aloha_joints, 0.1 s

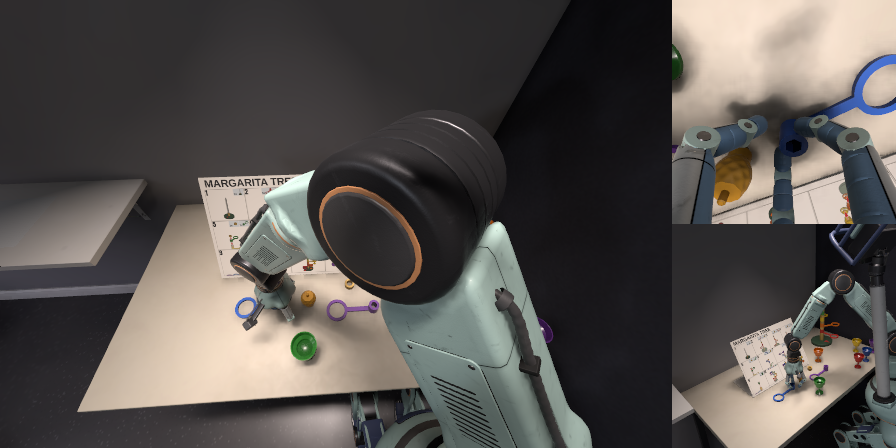R joints -46 28 112 -15 33 28, 291 334 28, 1 0 -100, 86 52 0, 29, tips 0 -27 147, 18 9 147, -18 9 147. Torso joints 162. Base. Camera 56 205 666, 62 -4 -79, -6 -100 0
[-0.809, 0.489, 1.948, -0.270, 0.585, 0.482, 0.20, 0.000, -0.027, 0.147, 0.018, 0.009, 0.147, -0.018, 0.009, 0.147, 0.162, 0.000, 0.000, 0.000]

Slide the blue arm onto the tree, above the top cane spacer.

[-0.812, 0.457, 1.947, -0.258, 0.616, 0.470, 0.10, 0.000, -0.027, 0.147, 0.005, 0.008, 0.141, -0.005, 0.008, 0.142, 0.162, 0.000, 0.000, 0.000]
